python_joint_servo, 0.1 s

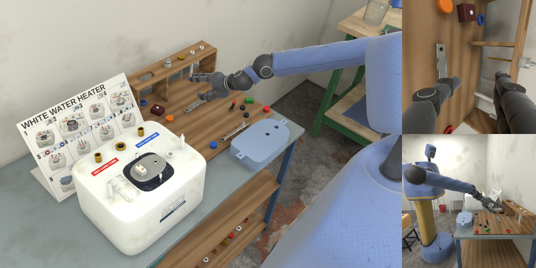R joints 85 64 -104 110 -24 -38 111, 900 -387 117, 79 5 -61, 61 3 79, 62, tips 0 -26 186, 15 58 190, -15 59 190. Torso joints 705. Base. Camera -12 527 1113, 50 -52 -70, -67 -74 7
arm.servo_j([1.479, 1.123, -1.821, 1.923, -0.421, -0.656, 1.932])
arm.gripper.move(0.062)
arm.move_thumb(0.000, -0.026, 0.186)
arm.move_index(0.015, 0.058, 0.190)
arm.move_middle(-0.015, 0.059, 0.190)
torso.move(0.705)
base.move(0.000, 0.000, 0.000)

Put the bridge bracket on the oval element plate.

arm.gripper.move(0.152)
arm.move_thumb(0.000, -0.093, 0.176)
arm.move_index(0.015, 0.088, 0.181)
arm.move_middle(-0.015, 0.089, 0.180)
